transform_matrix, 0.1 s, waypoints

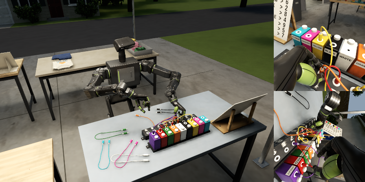R 647 -53 215, 68 14 -72, -20 98 0, 13, tips 15 27 124, 15 67 125, 6 43 74, -10 40 66, -22 39 59. L 676 196 69, 44 -43 -78, -70 -71 0, 4, tips 15 -33 124, 16 -60 125, 6 -44 74, -10 -40 66, -21 -39 60. Base. Camera 1576 -479 935, -81 32 -49, 39 92 -4
right matrix: -0.703 -0.198 0.683 0.647 -0.139 0.980 0.141 -0.053 -0.698 0.005 -0.716 0.215; gripper: 0.013; thumb: 0.015 0.027 0.124; index: 0.015 0.067 0.125; middle: 0.006 0.043 0.074; ring: -0.010 0.040 0.066; little: -0.022 0.039 0.059
left matrix: 0.559 -0.700 0.444 0.676 -0.550 -0.714 -0.433 0.196 0.620 -0.002 -0.784 0.069; gripper: 0.004; thumb: 0.015 -0.033 0.124; index: 0.016 -0.060 0.125; middle: 0.006 -0.044 0.074; ring: -0.010 -0.040 0.066; little: -0.021 -0.039 0.060
base: 0.000 0.000 0.000

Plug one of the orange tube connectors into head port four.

right matrix: -0.703 -0.198 0.683 0.648 -0.138 0.980 0.142 -0.052 -0.698 0.005 -0.716 0.215; index: 0.015 0.066 0.125; middle: 0.006 0.044 0.072; little: -0.021 0.039 0.059
left matrix: 0.562 -0.701 0.439 0.675 -0.554 -0.714 -0.428 0.196 0.614 -0.003 -0.790 0.068; gripper: 0.000; thumb: 0.017 -0.048 0.119; index: 0.019 -0.045 0.120; middle: 0.006 -0.044 0.073; ring: -0.010 -0.040 0.064; little: -0.021 -0.040 0.059
